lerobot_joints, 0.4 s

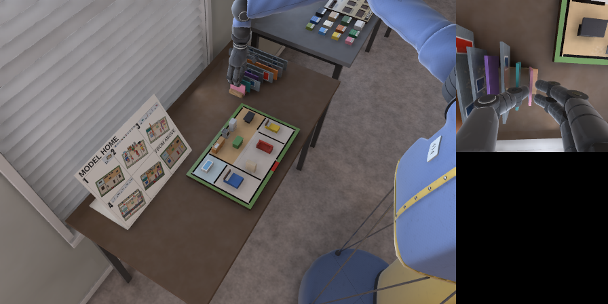R joints 89 59 -109 77 -68 7 35, 794 -610 87, 1 7 -100, 28 96 8, 9, tips 0 -16 176, 15 15 178, -15 15 178. Torso joints 807. Base. Camera 526 592 1285, 14 -55 -82, -97 -26 1
{"j1.pos": 88.6, "j2.pos": 59.4, "j3.pos": -108.9, "j4.pos": 76.9, "j5.pos": -68.0, "j6.pos": 7.2, "j7.pos": 34.6, "grip.pos": 6, "thumb_x.pos": 0.0, "thumb_y.pos": -16.3, "thumb_z.pos": 176.5, "index_x.pos": 15.2, "index_y.pos": 15.1, "index_z.pos": 177.9, "middle_x.pos": -15.2, "middle_y.pos": 14.7, "middle_z.pos": 178.0, "t1.pos": 807.0, "forward.pos": 0.0, "left.pos": 0.0, "turn_left.pos": 0.0}

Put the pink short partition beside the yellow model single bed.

{"j1.pos": 87.5, "j2.pos": 59.2, "j3.pos": -108.8, "j4.pos": 76.5, "j5.pos": -67.1, "j6.pos": 6.9, "j7.pos": 34.5, "grip.pos": 6, "thumb_x.pos": 0.0, "thumb_y.pos": -16.1, "thumb_z.pos": 176.7, "index_x.pos": 15.2, "index_y.pos": 15.2, "index_z.pos": 177.8, "middle_x.pos": -15.2, "middle_y.pos": 14.7, "middle_z.pos": 178.5, "t1.pos": 807.1, "forward.pos": 0.0, "left.pos": 0.0, "turn_left.pos": 0.0}
